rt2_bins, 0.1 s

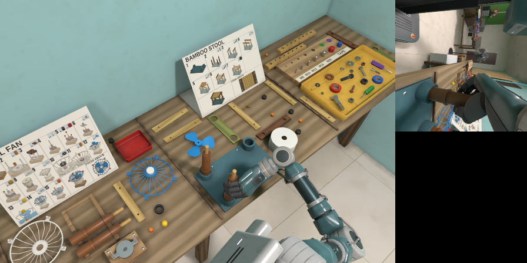R 401 -310 127, 68 39 -62, -49 87 1, 22, tips 15 27 124, 22 66 126, 3 62 125, -12 55 120, -27 60 108. Base. Camera 43 125 1181, 48 -38 -80, -61 -79 0

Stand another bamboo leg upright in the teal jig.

0 128 128 126 128 128 128 236 128 128 128 128 128 128 128 128 128 128 128 128 128 128 128 128 128 128
